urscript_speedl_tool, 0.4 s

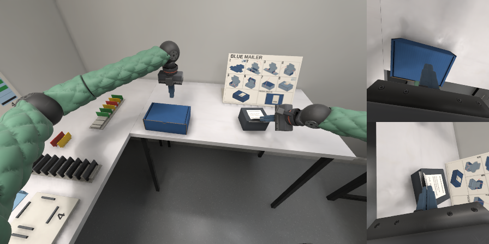R 383 484 543, -42 63 65, 1 -71 70, 0. L -60 426 663, 0 100 0, 99 0 -14, 0. Base. Head -7 42. Camera 1385, 0 68 73, 100 0 0

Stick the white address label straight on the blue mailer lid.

speedl(in_tool([0.000, 0.000, 0.000, 0.00, 0.00, 0.00]), a=5) # right
rq_move(254) # right
speedl(in_tool([0.000, 0.000, 0.000, 0.00, 0.00, 0.00]), a=5) # left
rq_move(255) # left
set_base([0.000, 0.000, 0.000])
set_head([0.00, 0.00])
